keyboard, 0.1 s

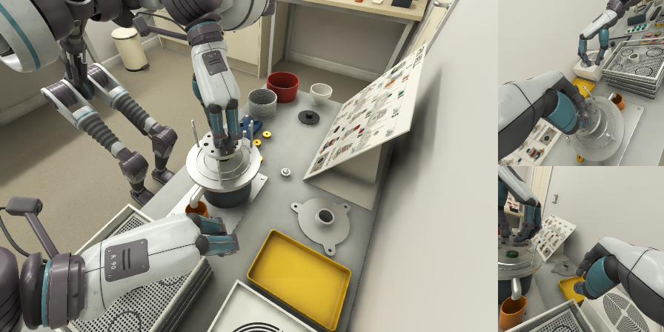R -62 360 134, 36 87 32, 89 -43 16, 15, tips 21 40 153, 30 75 154, 6 75 154. L -61 335 361, 0 100 -3, -47 3 88, 16, tips 22 -40 152, 33 -75 154, 9 -78 154. Base. Camera 540, 0 77 63, 100 -1 0

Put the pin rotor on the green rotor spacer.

L> d1 f2 s1 x15
